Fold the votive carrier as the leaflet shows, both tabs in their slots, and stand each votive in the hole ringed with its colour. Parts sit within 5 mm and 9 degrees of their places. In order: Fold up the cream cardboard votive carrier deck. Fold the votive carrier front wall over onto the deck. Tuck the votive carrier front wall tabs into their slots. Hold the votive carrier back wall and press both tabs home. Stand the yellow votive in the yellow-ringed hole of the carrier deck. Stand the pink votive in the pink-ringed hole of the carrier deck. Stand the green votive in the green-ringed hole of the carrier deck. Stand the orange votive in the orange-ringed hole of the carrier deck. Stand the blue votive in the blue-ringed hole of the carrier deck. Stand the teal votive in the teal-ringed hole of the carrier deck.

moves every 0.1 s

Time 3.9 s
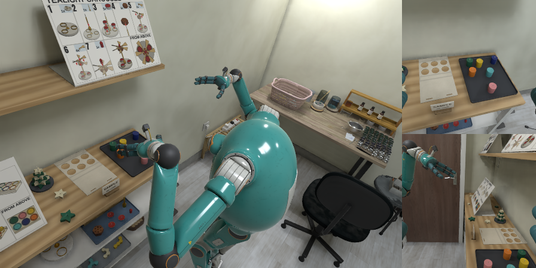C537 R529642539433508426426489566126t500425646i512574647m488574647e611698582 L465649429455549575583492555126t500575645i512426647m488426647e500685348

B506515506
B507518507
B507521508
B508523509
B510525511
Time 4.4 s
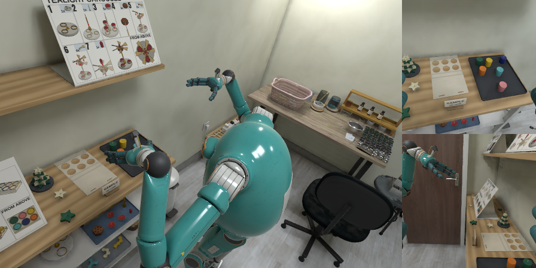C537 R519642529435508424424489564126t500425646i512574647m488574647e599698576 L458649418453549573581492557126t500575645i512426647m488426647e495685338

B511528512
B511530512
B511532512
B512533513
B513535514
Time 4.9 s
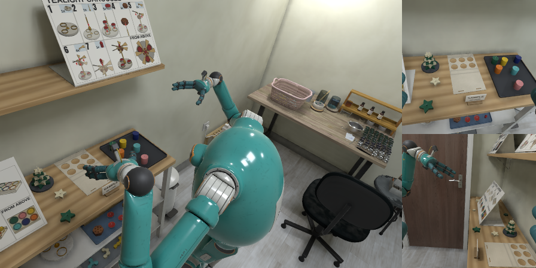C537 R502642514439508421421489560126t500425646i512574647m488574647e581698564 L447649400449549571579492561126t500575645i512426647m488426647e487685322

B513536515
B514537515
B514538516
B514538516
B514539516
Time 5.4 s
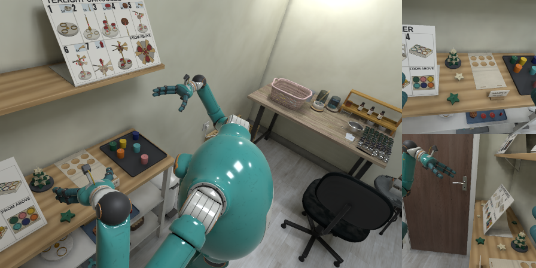C537 R483642494443508418418489556126t500425646i512574647m488574647e558698549 L434649377445549568575492566126t500575645i512426647m488426647e480685302

B514539516
B514539516
B514538515
B514538515
B514537515
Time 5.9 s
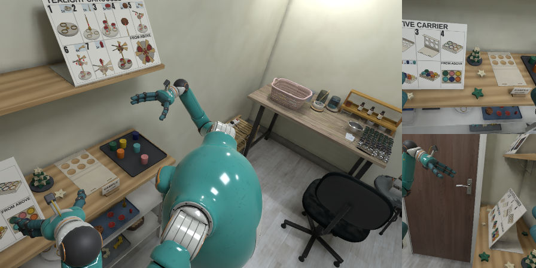C537 R464642472449508415414489551126t500425646i512574647m488574647e536698531 L423649352441549564571492570126t500575645i512426647m488426647e473685280

B513536515
B513535514
B512533513
B512531513
B511530512
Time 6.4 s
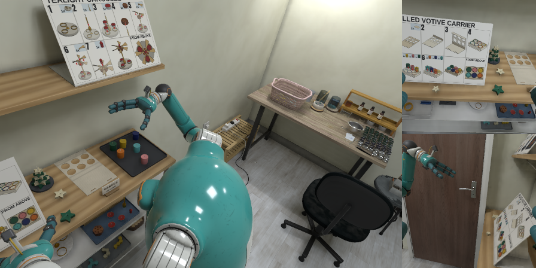C537 R449642452453508412412489546126t500425646i512574647m488574647e517698515 L414649330438549561567492574126t500575645i512426647m488426647e468685260

B510528511
B509525510
B509523510
B508520509
B507518507
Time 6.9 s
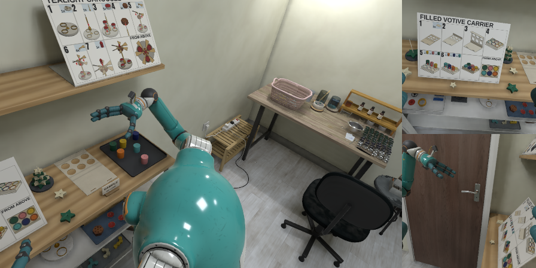C537 R438642437457508410410489542126t500425646i512574647m488574647e505698503 L409649314436549559564492577126t500575645i512426647m488426647e465685246

B505515506
B504512505
B503509504
B503506502
hold
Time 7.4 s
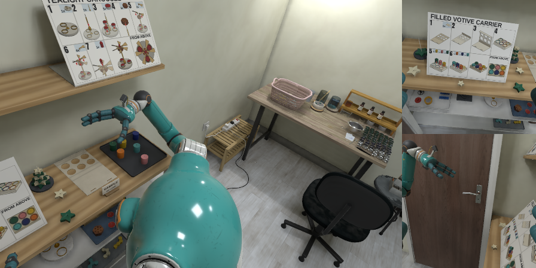C537 R434642430458508410409489541126t500425646i512574647m488574647e499698497 L406649306435549558563492578126t500575645i512426647m488426647e464685240

hold
hold
hold
hold
hold
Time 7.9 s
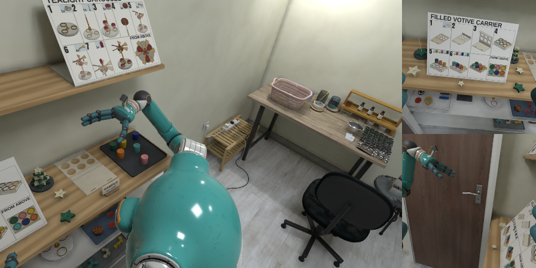C537 R434642430458508410409489541126t500425646i512574647m488574647e499698497 L406649307435549558563492578126t500575645i512426647m488426647e464685240

hold
hold
R499502501502501499500t500505500i500495500m500495500 L499501506500503499500t500495500i500505500m500505500
R498505503505502498500t500512500i500488500m500488500 L496504513501507498500t500488500i500512500m500512500
R496512508509502496500 L493507525502511497500t500488500i500512500m500512500
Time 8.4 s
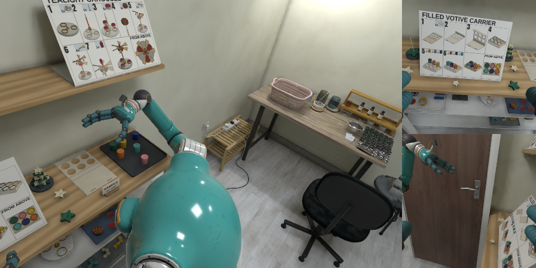C537 R433644431457514411410488542115t500433646i512565647m488565647e500696498 L405651311440550563568490573116t500567646i512434647m488434647e462685240

R493520512512503495500t500510499i500490499m500490499 L492511536502514496500t500490500i500511500m500511500
R490527516513504496500t500507500i500489500m500489500 L492515544501516496500t500493500i500511500m500511500
R489532518513504496500t500506500i500489500m500489500 L494518548501516496500t500494500i500511500m500511500
R489534519514504496500t500506500i500488500m500488500 L496519549501514498500t500495500i500511500m500511500
R489535519514505496500t500506500i500489499m500489499 L497521549501513500500t500494500i500511500m500511500e476510522
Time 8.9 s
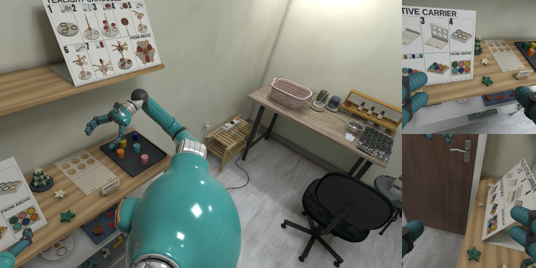C537 R427661440453539421412484545088t500444646i512549647m488549647e504692501 L401660336463552577585484551089t500556646i512450647m488450647e450685247

R488535519514505496500t500507500i500489494m500489494 L500523548500512501500t500493500i500511500m500511500e477513525
R488535519514505496500t500508500i500488489m500488489 L502523548500511501500t500492500i500511500m500511500
R488535518514506496500t500509499i500487485m500487485 L503524548500509503500t500491500i500512500m500512500
R488535517514506496500t500509495i500489489m500489489 L503526547500508504500t500491500i500512500m500512500
R488533517513506497500t500509492i500490494m500490494 L505526546499507504500t500491500i500512500m500512500
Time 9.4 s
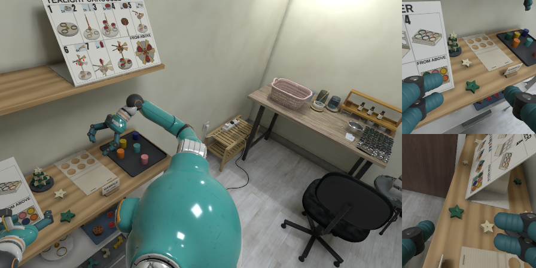C537 R420680451449560439416477549057t500457643i512530632m488530632e509688503 L402674362476552582593489535060t500544646i512467647m488467647e439692260

R487531517513507496500t500509489i500497498m500497498 L505526546499506504500t500492500i500512500m500512500
R487530516514507496500t500512488i500495500m500495500 L506526547500506504500t500489500i500513500m500513500
R487529515514506496500t500510491i500497500m500497500 L506526546500505504500t500488500i500513500m500513500e491520536
R487528514513506495500t500508495 L506526546500504504500t500488500i500513500m500513500
R486527513512507494500t500503500i500499500m500499500 L506526546500504504500t500487499i500506499m500506499
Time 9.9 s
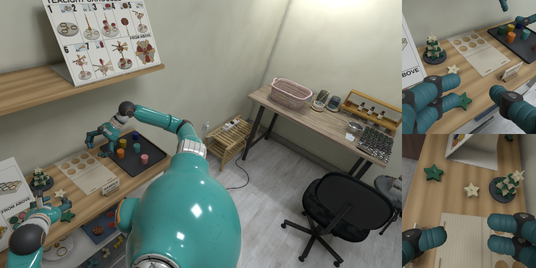C537 R412697459448577463420471552036t500471629i512525631m488525631e507684505 L404689388481552583597496525027t500529646i512485647m488485647e432701279

R485526513512507494500t500498503i500496499m500496499e483495500 L506526546500504503500t500486499i500506499m500506499
R485525513512507494500t500503500i500500499m500500499 L505527546500503503500t500487500
R484524512512507494500i500501500m500501500 L505527546500503503500t500498500i500502500m500502500
R484523511512507493500i500502500m500502500 L505527546500503502500t500493497i500509498m500509498
R484522510512506493500 L504526546500503501500t500497499i500499500m500499500e504512537
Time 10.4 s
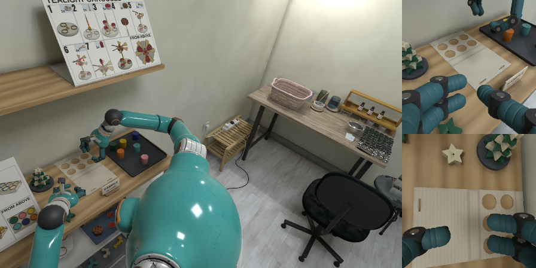C537 R403711466455588488423468555033t500474630i512525630m488525630e496682504 L406704414484551584598501518007t500515644i512491646m488491646e431708298

R484521510512506492500 L503526546501503501500t500490497i500504498m500504498e505511537
R484521510511506492500 L503527546501503501500t500500501i500497501m500497501e505507535
R484521508511506492500 L502527545501503500500t500501500i500501500m500501500e505504535
R486520507511506492500 L501526542501504499500t500496498i500505498m500505498e504501533
R488519506511506493500 L501525536501504499500t500501500i500499500m500499500e504499528
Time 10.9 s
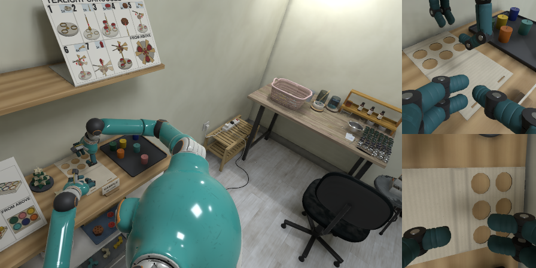C537 R395723471468594512425467557033t500475630i512525630m488525630e480683498 L407719438490550586599501511000t500511643i512493645m488493645e432711318

R491514504509505495500 L500519524501503499500t500496499i500502499m500502499e503498519
R495509501506503497500 L499513513500502499500t500494498i500504499m500504499e501499510
R499506500503501498500 L499507505500501500500e500500504
Le500500501
Lt500506504i500494503m500494503
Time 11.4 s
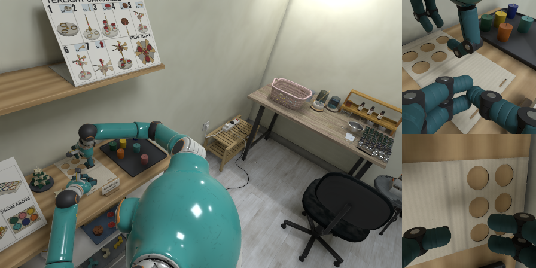C537 R393726472473594521425466557033t500475630i512525630m488525630e474684495 L407724444493550586600500508000t500506642i512496644m488496644e433710324

hold
Li500494502m500494502
hold
L500503501t500501500
L499508503
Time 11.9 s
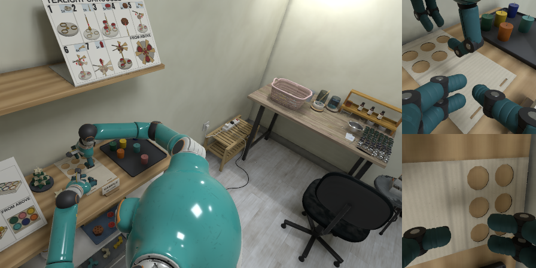C537 R393726472473594521425466557033t500475630i512525630m488525630e474684495 L407725444493550586600500508005t500512646i512489647m488489647e433710324

L498515507
L497523511
L497527512
L497528512500499500500
L497524510
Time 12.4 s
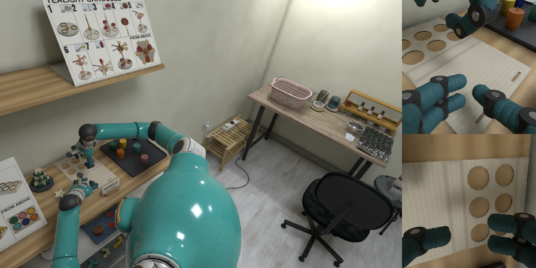C537 R393726472473594521425466557033t500475630i512525630m488525630e474684495 L405738450492550586600500509006t500512645i512489647m488489647e435711329

L498518505
L499513502
L500511501
L500508500
hold
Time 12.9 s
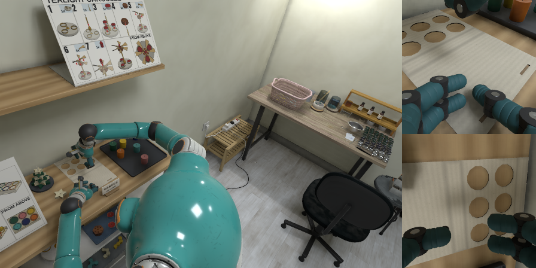C537 R393726472473594521425466557033t500475630i512525630m488525630e474684495 L404744451492549587600501509005t500512645i512489647m488490646e437712331

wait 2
Lm500499501
hold
L501502495
L502502491m500498501
L502503488
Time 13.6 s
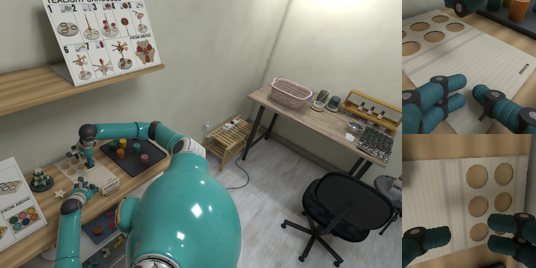C537 R393726472473594521425466557033t500475630i512525630m488525630e474685495 L405743449492550586600501509006t500512645i512489647m488489647e437712329

L502503486
L503503485
L503503486
L502503487
L502503489m500501500
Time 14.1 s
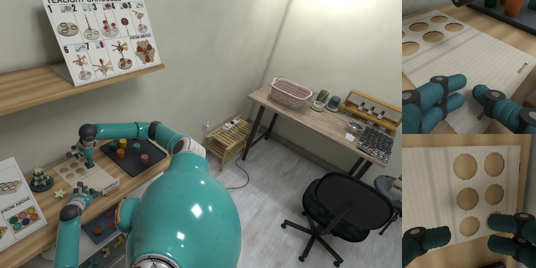C537 R393726472473594521425466557033t500475630i512525630m488525630e474684495 L407743443492549587600501509006t500512645i512489647m488488647e437715322

L501503492
Lm500501499
L500503498m500501499
Lm500501499
Lm500501500
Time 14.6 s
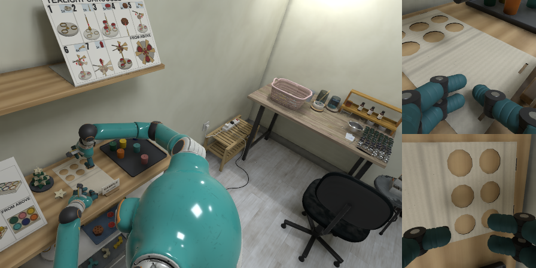C537 R393726472473594521425466557033t500475630i512525630m488525630e474684495 L407744441492549587600501509006t500512645i512489647m488489646e438715321

Lm500501500
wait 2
L500505499
L500507499
L500508499
L501509499m500500501
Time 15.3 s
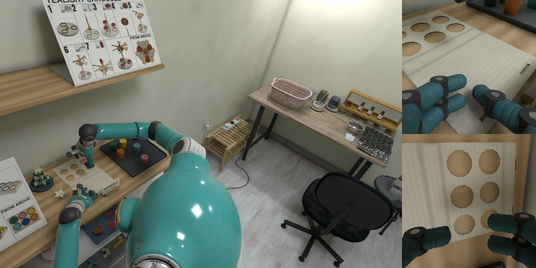C537 R393726472473594521425466557033t500475630i512525630m488525630e474684495 L407744441492549587600501509005t500512645i512489647m488490646e438715321

hold
Lm500499502
L501509499
hold
R499500501 L501510499
R495505503498500498500 Lm500498502
R491511505495500494500
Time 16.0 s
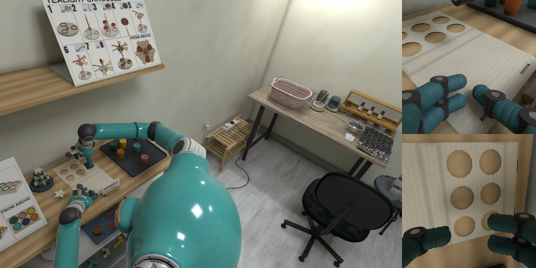C537 R392728472475595519424469558033t500475630i512525630m488525630e473685494 L407744441491548587600501509005t500512645i512489647m488490646e438715320

R486517507492500490500
R481522509490500488500 Lm500497502
R480525510489500487500
R482524509490499489500
R488521506493499493500 Lm500496503
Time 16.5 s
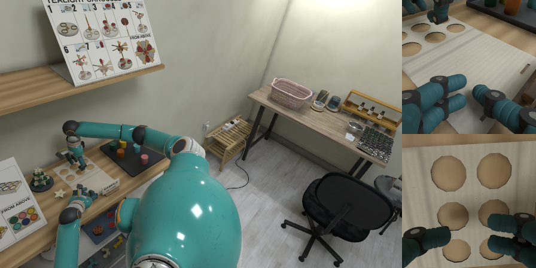C537 R383740475498600501420498560033t500475630i512525630m488525630e460685484 L407744441491548587600501509005t500512645i512489647m488490646e438715320

R495518504497500497500
R498515503
R499513501
R500508501 Lm500495503
hold
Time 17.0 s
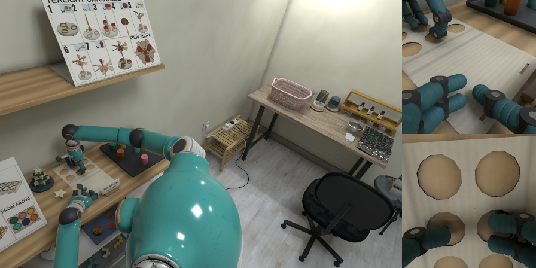C537 R382747476500600500420500560033t500475630i512525630m488525630e457687481 L407744441491549587600501509005t500512645i512489647m488490646e438715320

hold
hold
Lm500494502
R499501502
hold
Lm500494503
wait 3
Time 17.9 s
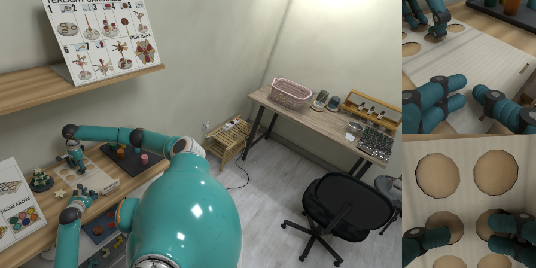C537 R382747476499600500420499560033t500475630i512525630m488525630e458687481 L407744441491549587600501509006t500512645i512489647m488489646e438715320

R499502501
Rt500505500i500495500m500495500 Lm500494503
hold
hold
Rt500503500i500495500m500495500 Lm500493504
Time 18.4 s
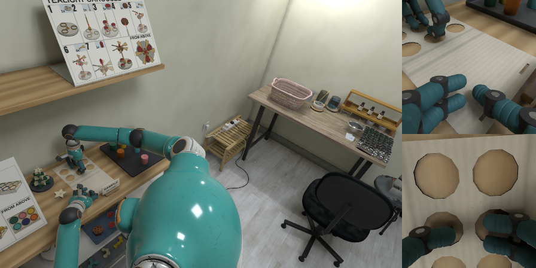C537 R382747476499600500420499560024t500479630i512520630m488520630e457687481 L407744441491549587600501509006t500512645i512489647m488489646e438715320

Ri500495500m500495500
Rt500502500i500495500m500495500
Rt500503500i500495500m500495500
Rt500504500i500495500m500495500
Ri500495500m500495500
